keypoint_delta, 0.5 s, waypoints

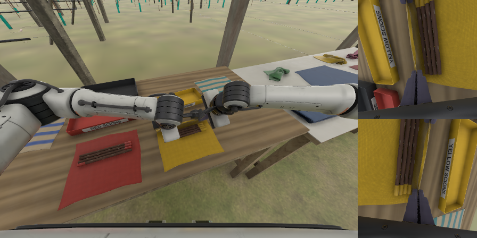R 104 416 371, -17 86 47, -29 -50 81, 2. L -63 416 315, -16 87 47, 29 50 -82, 2. Base. Head 0 49. Camera 466, 0 75 66, 100 0 0

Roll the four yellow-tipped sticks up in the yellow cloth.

R516523456485473542485458542 L516522455483467549487465537 B500500500 E500500
